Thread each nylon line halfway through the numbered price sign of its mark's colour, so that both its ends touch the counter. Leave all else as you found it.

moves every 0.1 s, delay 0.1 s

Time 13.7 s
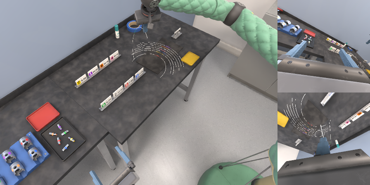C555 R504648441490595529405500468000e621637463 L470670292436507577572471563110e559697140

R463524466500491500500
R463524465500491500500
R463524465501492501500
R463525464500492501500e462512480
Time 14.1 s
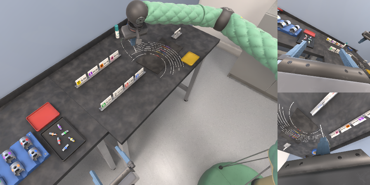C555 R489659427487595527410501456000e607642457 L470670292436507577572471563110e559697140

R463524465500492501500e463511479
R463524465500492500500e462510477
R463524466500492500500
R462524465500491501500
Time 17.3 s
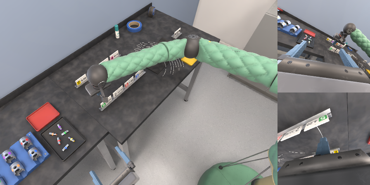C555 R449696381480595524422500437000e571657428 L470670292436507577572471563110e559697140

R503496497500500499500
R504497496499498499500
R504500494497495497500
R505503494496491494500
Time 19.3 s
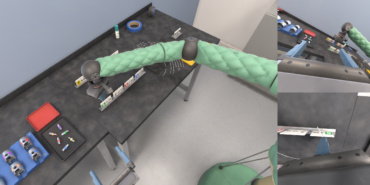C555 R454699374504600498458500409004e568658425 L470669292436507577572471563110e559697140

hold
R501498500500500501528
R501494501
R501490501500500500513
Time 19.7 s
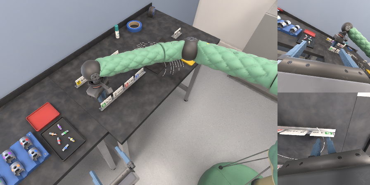C555 R454698374503600498458500409038e568658425 L470670292436507577572471563110e559697140

R501485500501501501500
R503483498503503503500
R507486496505506507500
R510492493506508510500
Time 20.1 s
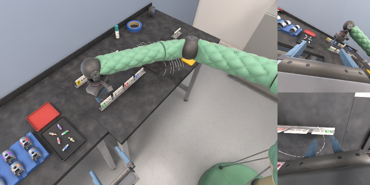C555 R454693374500600501455501411044e569656427 L470670292436507577572471563110e559697140

R512496492508510512500e508501508
R512497493508511513500
R513498492508512513500
R513500493508511512500
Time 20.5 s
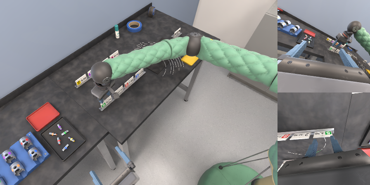C555 R459692371483598513442501418044e574656432 L470669292436507577572471563110e559697140

R509505494506508508500
R505512497503504505500
R503515499
R502513500
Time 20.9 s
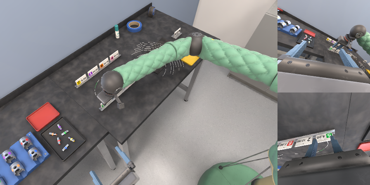C555 R462695369475594522435500424044e576659433 L470670292436507577572471563110e559697140

R501506500
R501501499501500500500
hold
hold
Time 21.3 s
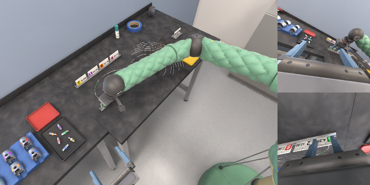C555 R462698369475594522435500424044e576660433 L470669292436507577572471563110e559697140

R501498500500500500460
R501498500500500500460
R501498500500500500460
R501498500500500500466
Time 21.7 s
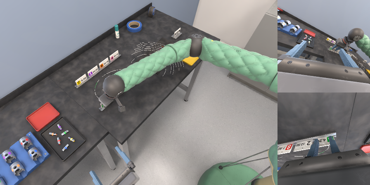C555 R462698369475594522435500424012e576660433 L470670292436507577572471563110e559697140

hold
hold
hold
hold
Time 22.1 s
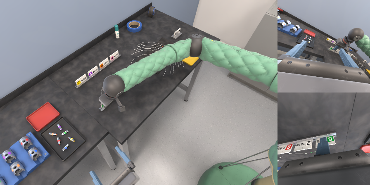C555 R462698369475594522435500424000e576660433 L470670292436507577572471563110e559697140

hold
R503498498500498501500
R507498497501496502500
R513498495502491503500e507500506
R519497493503487504500e511498510
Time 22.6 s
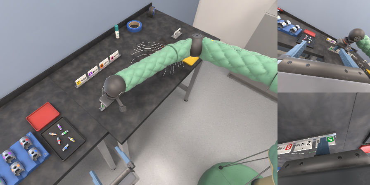C555 R464698368472594522438500422000e579660435 L470670292436507577572471563110e559697140

R523497493503484505500
R525498494503482506500
R526499496503482506500
R527500499503482506500
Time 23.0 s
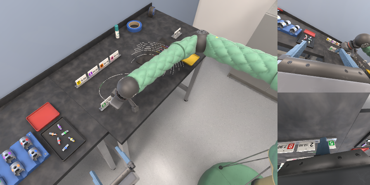C555 R473698366460590518458500409000e588659443 L470669292436507577572471563110e559697140

R526502501502482506500
R526502504502482507500
R526502507501482507500
R526503509500482506500e538495521
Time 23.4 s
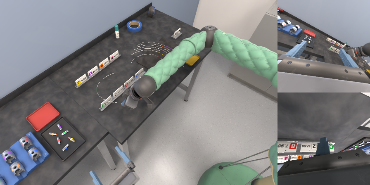C555 R483699367448585510482500402000e603659452 L470669292436507577572471563110e559697140

R525503512500482507500
R523504514500482507500
R522505516500482507500
R520505518499482507500
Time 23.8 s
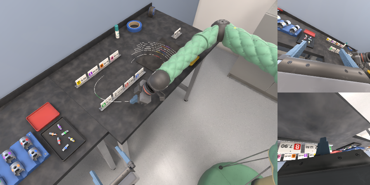C555 R493701373440580495508500400000e621656461 L470669292436507577572471563110e559697140

R519506520498483506500
R516506519498484506500
R512505515499488505500
R508503510499492503500
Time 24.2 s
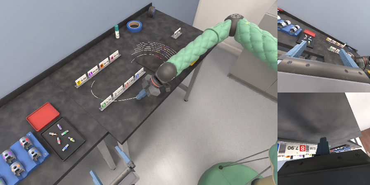C555 R500704381436574479531500405000e638652467 L470669292436507577572471563110e559697140

R504500504
R501499501500498501540
R501498499500499500540
R501498499500500500540
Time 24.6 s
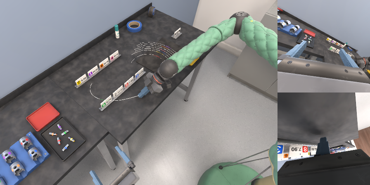C555 R501705383435572475536500407000e640651468 L470670292436507577572471563110e559697140

R501498499500500500540
R501498499500500500521
hold
hold
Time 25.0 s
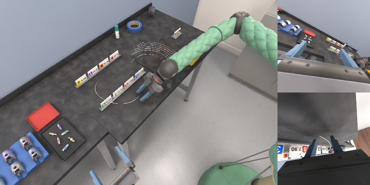C555 R501704383436572475536500407044e640651468 L470669292436507577572471563110e559697140

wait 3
R501499498
hold
R500499498
hold
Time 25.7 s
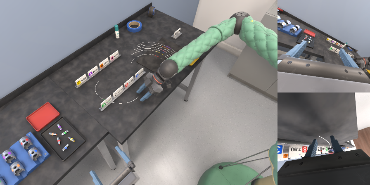C555 R501705383436572475536500407044e640651467 L470669292436507577572471563110e559697140

hold
R502491499
R502482500500501500500
R503470502500503500500
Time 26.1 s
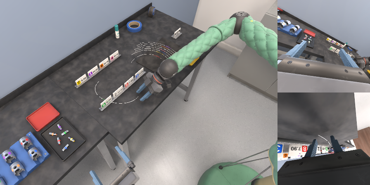C555 R501702383436572475535500406044e641650468 L470670292436507577572471563110e559697140

R504462503500505499464
R507463507500508499500e500489501
R509471510499512499500e503489502
R512484514498515498500
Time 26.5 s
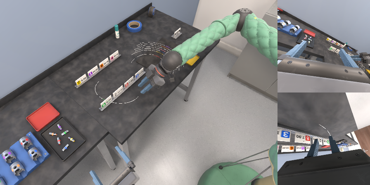C555 R504689386434573482525499403013e643646469 L470669292436507577572471563110e559697140

R514492518498518497500
R516499519498520497500
R516500519498521498500
R517501518498520498500
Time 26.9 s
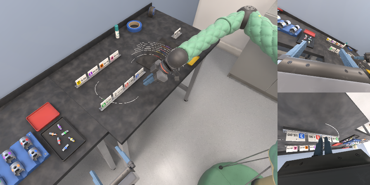C555 R509687394434575497498495400006e647644470 L470669292436507577572471563110e559697140

R517500519499520497500
R517500519499520497500
R516500518498520497500
R517500519498521497500
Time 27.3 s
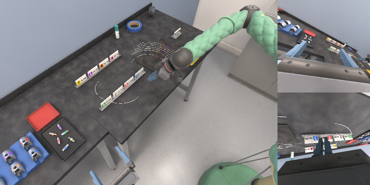C555 R516688402439578514469493405006e651643470 L470669292436507577572471563110e559697140

R518500519498521497500
R518500518498520497500
R518500518498520497500
R518500518498520497500
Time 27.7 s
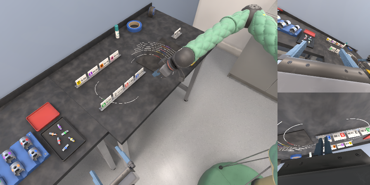C555 R523689410448581527443491418006e652643470 L470669292436507577572471563110e559697140

R518500518499521497500
R518500518499521497500
R518500517498520497500
R519500517498520497500
